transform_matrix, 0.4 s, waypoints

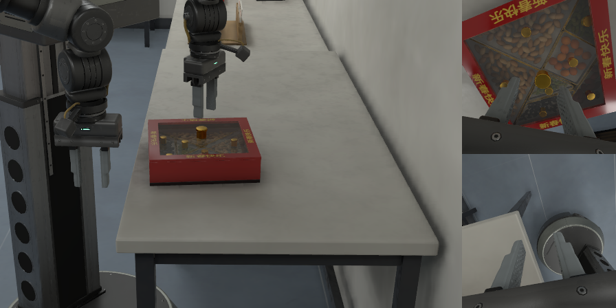R 425 -324 111, 0 0 -100, -81 -59 0, 38. L 369 60 128, 0 0 -100, 21 -98 0, 50. Base. Camera 1353 -1123 691, -56 73 -40, 79 62 2
right matrix: 0.592 -0.806 -0.001 0.425 -0.806 -0.592 0.003 -0.324 -0.003 -0.001 -1.000 0.111; gripper: 0.038
left matrix: 0.977 0.213 0.002 0.369 0.213 -0.977 0.000 0.060 0.002 0.001 -1.000 0.128; gripper: 0.050
base: 0.000 0.000 0.000

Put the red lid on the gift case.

right matrix: 0.592 -0.806 -0.001 0.426 -0.806 -0.592 0.002 -0.323 -0.002 -0.001 -1.000 0.112
left matrix: 0.977 0.213 0.000 0.401 0.213 -0.977 0.000 0.147 0.000 -0.001 -1.000 0.159
